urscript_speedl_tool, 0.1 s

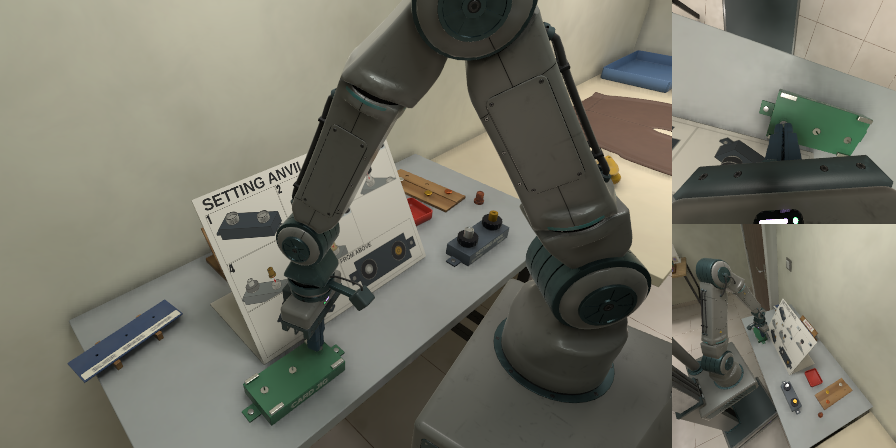R -49 598 495, -1 100 0, -45 0 -89, 1. Base. Camera 647, -1 59 81, 100 2 0

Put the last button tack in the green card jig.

speedl(in_tool([0.003, 0.001, 0.024, 0.00, 0.00, 0.00]), a=5)
rq_move(255)
set_base([0.000, 0.000, 0.00])
